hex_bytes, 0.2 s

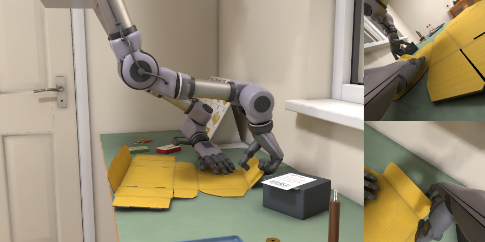R 197 340 1152, -43 90 6, 87 39 29, 28, tips 15 18 108, 24 78 111, 5 44 74, -11 40 66, -27 38 59. L 85 423 1363, 13 96 -25, -35 28 89, 32, tips 56 -104 74, 30 -145 95, 5 -156 99, -20 -146 97, -44 -120 88. Base. Camera 1180, 0 16 99, 100 1 0

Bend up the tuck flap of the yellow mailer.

84D7228037D977B68DC018008008008007E77FC800800800800800800800800800800800800800800800D647F38047FF80080080080081D806800800800800800800800800800
